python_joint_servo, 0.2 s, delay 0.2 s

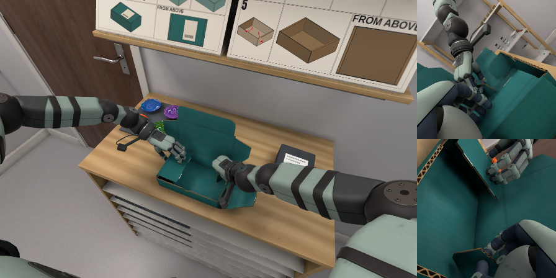R joints 102 29 47 104 9 18 -89, 524 -45 38, 27 -1 -96, 49 86 13, 0, tips 14 31 90, 16 42 92, 6 38 53, -9 36 47. L joints 91 45 61 83 16 -44 -121, 502 126 61, -1 -34 -94, 1 94 -34, 47, tips 13 -11 105, 17 -70 106, 3 -71 105, -11 -68 102. Torso joints 783. Base. Camera 153 -125 645, 62 22 -75, 36 -93 2
right.servo_j([1.772, 0.501, 0.821, 1.817, 0.152, 0.312, -1.552])
right.gripper.move(0.000)
right.move_thumb(0.014, 0.031, 0.090)
right.move_index(0.016, 0.042, 0.092)
right.move_middle(0.006, 0.038, 0.053)
right.move_ring(-0.009, 0.036, 0.047)
left.servo_j([1.588, 0.780, 1.071, 1.449, 0.280, -0.768, -2.106])
left.gripper.move(0.047)
left.move_thumb(0.013, -0.011, 0.105)
left.move_index(0.017, -0.070, 0.106)
left.move_middle(0.003, -0.071, 0.105)
left.move_ring(-0.011, -0.068, 0.102)
torso.move(0.783)
base.move(0.000, 0.000, 0.000)

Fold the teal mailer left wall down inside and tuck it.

right.servo_j([1.761, 0.498, 0.818, 1.804, 0.145, 0.304, -1.558])
right.move_thumb(0.020, 0.052, 0.078)
right.move_index(0.023, 0.020, 0.067)
left.servo_j([1.768, 0.665, 0.967, 1.524, 0.471, -0.593, -2.054])
left.gripper.move(0.034)
left.move_thumb(0.013, -0.021, 0.104)
left.move_index(0.017, -0.064, 0.105)
left.move_middle(0.003, -0.067, 0.105)
left.move_ring(-0.011, -0.064, 0.102)
